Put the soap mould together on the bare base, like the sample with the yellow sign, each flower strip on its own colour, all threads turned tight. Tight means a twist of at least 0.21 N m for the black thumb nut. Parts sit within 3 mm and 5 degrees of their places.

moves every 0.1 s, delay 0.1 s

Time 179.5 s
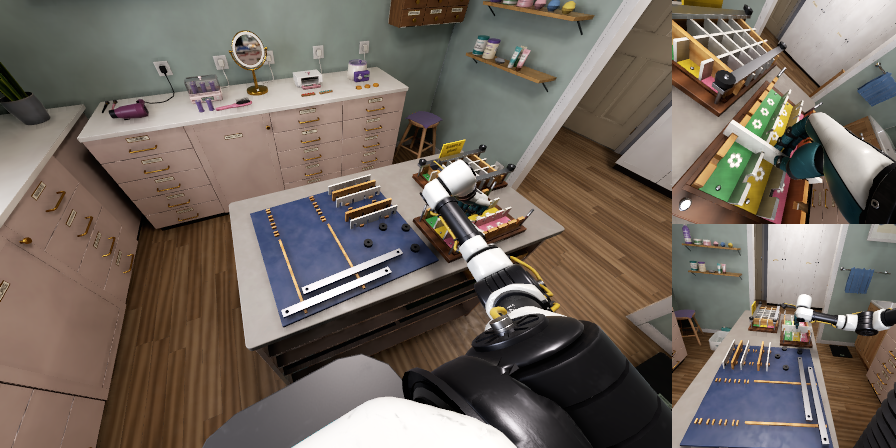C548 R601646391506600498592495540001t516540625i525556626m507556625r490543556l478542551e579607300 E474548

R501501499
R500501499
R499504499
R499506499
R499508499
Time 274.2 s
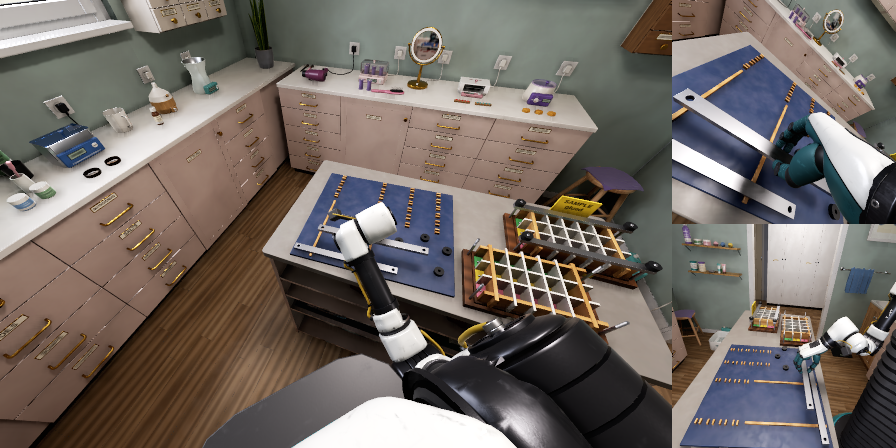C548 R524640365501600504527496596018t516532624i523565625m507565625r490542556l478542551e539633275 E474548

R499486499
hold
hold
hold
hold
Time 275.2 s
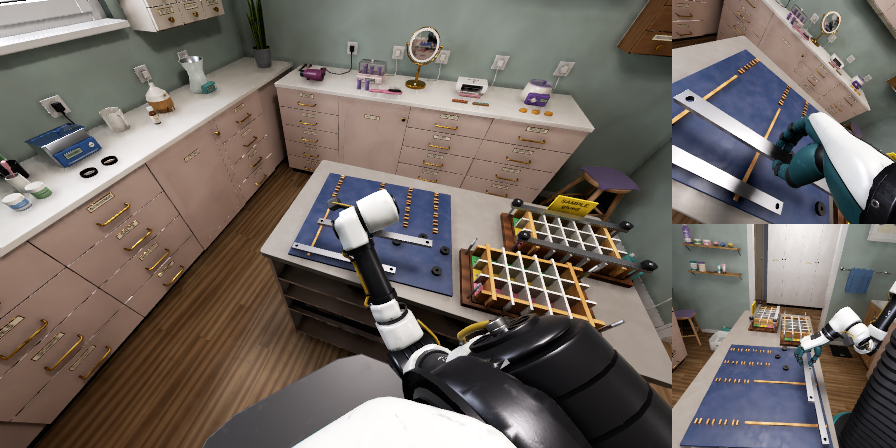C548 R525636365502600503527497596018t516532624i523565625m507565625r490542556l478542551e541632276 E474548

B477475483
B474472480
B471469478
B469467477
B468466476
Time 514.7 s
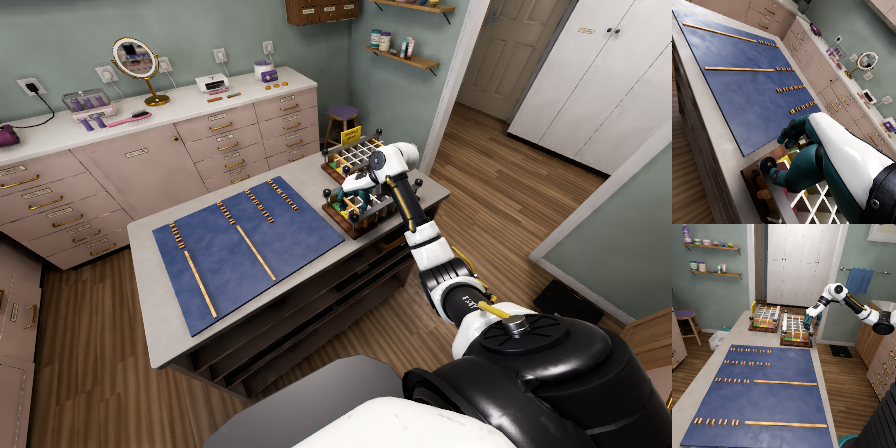C548 R511634386498600501403498525038t515520624i524573625m506573625r490541566l478539559e554611311 E474548

R501499498500477500500
R501501498500484500500
R500503498500489500500
R500503498
hold
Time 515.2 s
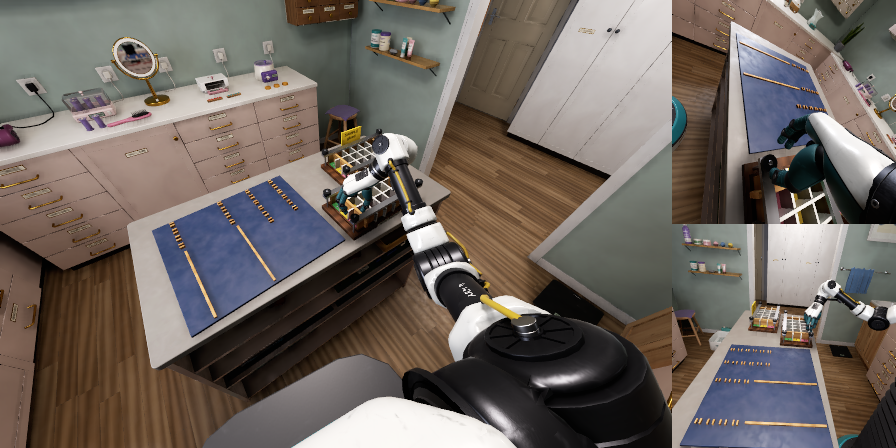C548 R511635386498600500400498495038t515520624i524573625m506573625r490541566l478539559e551607315 E474548

hold
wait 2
R502506499t500504499i500499500m500498499
R504514500t501511498i499496500m500495499r500500499l500500499
R504518500t500504500i500499500m500498500r500499500l501500500
R501515500t501511498i499495499m500495499r500500498l501500498
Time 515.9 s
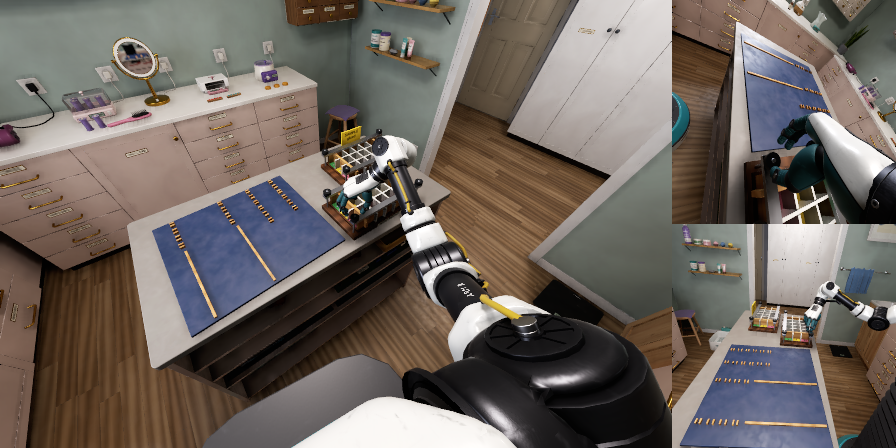C548 R513639386498600500400498495029t515527623i523571625m506570624r490541565l478539559e551608314 E474548

R500510498t500495501i500501500m500502501r500500501l500500501
R499506498l500500501
R499503498t499492501i501502501m500503501
Rt499497500
Rt500499500
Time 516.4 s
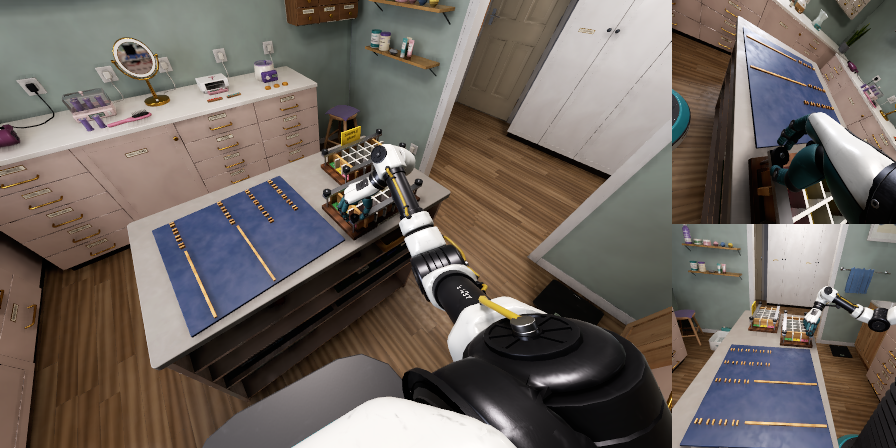C548 R513644386498600500400498495034t515522624i524572625m506571625r490541566l479539560e550609314 E474548

hold
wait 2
R500498499500485500500
R500498499500473500500t500506500i500493500m500494500
R498497499500475500500t500512500i500488500m500488500
Rt500503500i499498500m500498500
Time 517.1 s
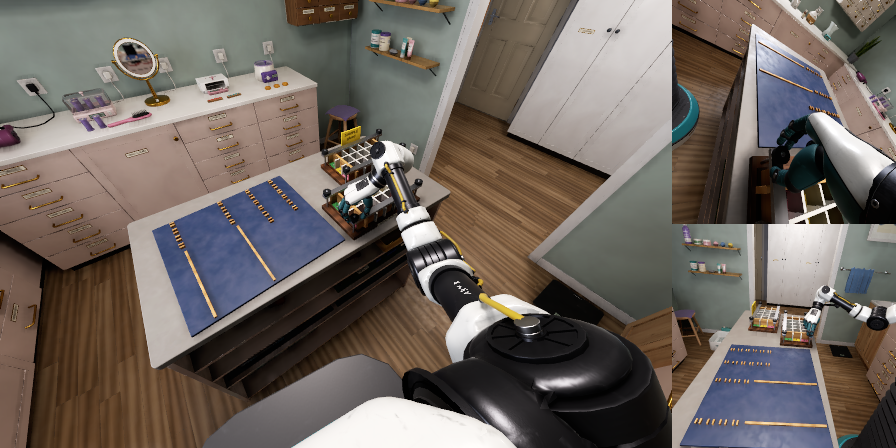C548 R513644386498600500404498474028t515525624i524568626m506568626r490541566l479539560e544604319 E474548

Rt501511497i499495498m500496498r500500498l500500498
Rt502522492i498491496m499492495r500500497
Rt502527490i498487496m499488495l501500497
R499498498500503500500i498487496r500500497
R499498498500518500500t503526491i498486496m500487495r500500497l501501497
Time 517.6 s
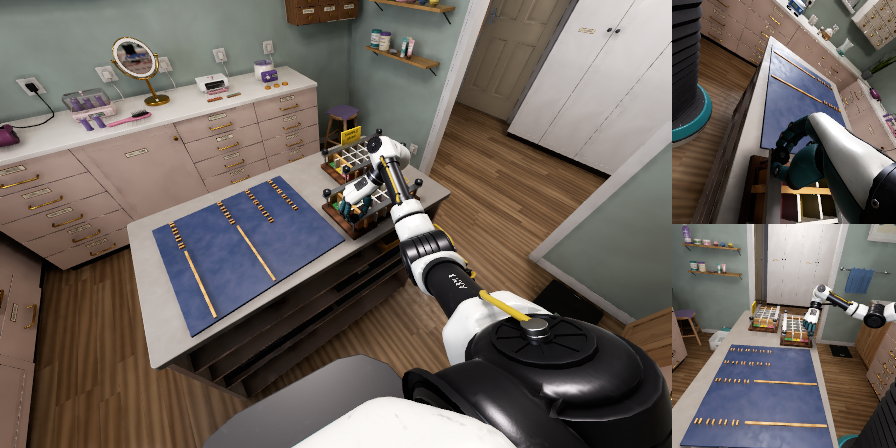C548 R513644386498600500405498469021t514529624i524565625m506565625r490540563l479539557e544604319 E474548

R499498498500536500500t503522492i498487496m500489496
R500498498501548500500t503519494i499490497m500491497r500500497l500500498
R500498498501550500500t504522492i498488496m499490496l500500498
R499498499501550501500t504525491i498487496m499488495r500501497l500500498
R499498499501551501500t504526491i498486496l500501498
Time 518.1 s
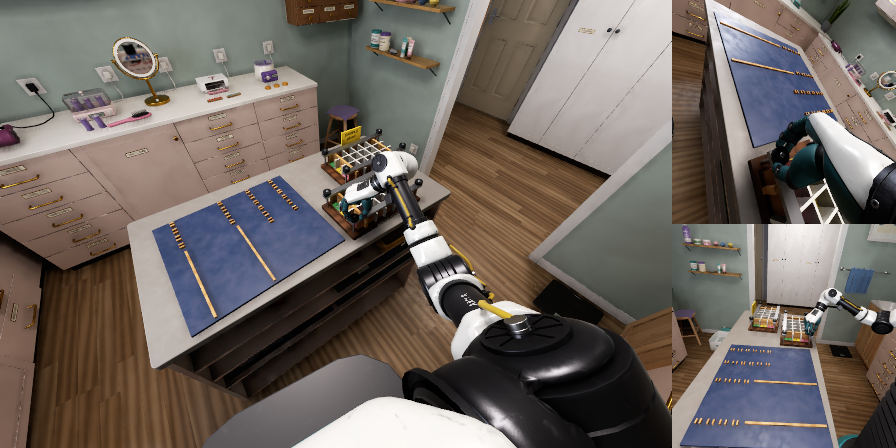C548 R513644386499600501405499530021t514529624i524565625m506565625r491540559l479540554e556615305 E474548

R499498499501551501500t504523492i498488496m500489496r499501498l500501498
R499498499500551500500t503519494i498490497m500492497r499501498
R499498499500551500500t503518495l500501499
R499498499500551500500t503521493i498489496m500491496r500501499
R499498500501551499500t504524492i498487496m500489496r500501499
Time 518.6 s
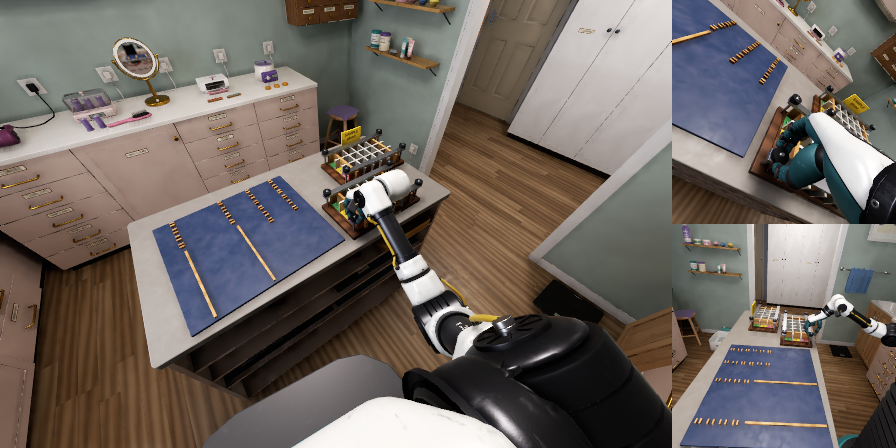C548 R513644386499600502458497591021t514529624i524565625m506565625r490542556l478541551e545626292 E474548

R499498500500551499500t504527490i498486495m500488495
R499498500500551499500r500501500
R500498500500551499500
R500498500500551499500i498487496
R500497500500549499500
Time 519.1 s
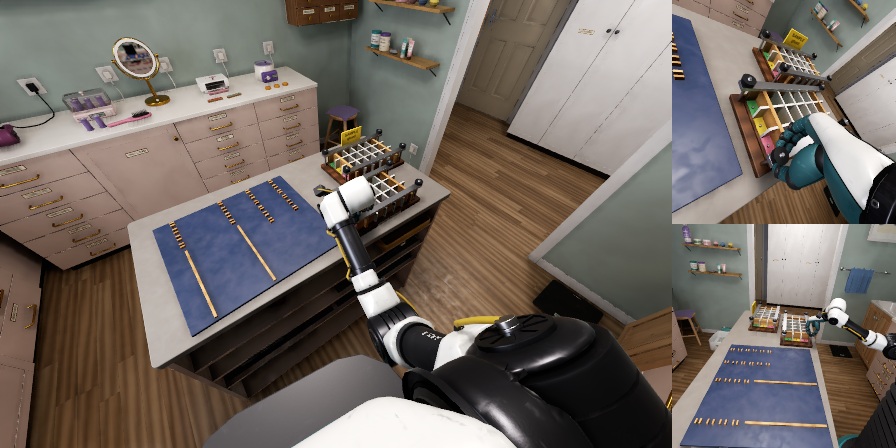C548 R513644386501600503538497592021t514529624i524564625m507564625r490543556l478542551e523625291 E474548

R500497500500538499500
R500497499500526499500
R501497499500518499500
R501497499500516499500t507527490
R501497499500515500500
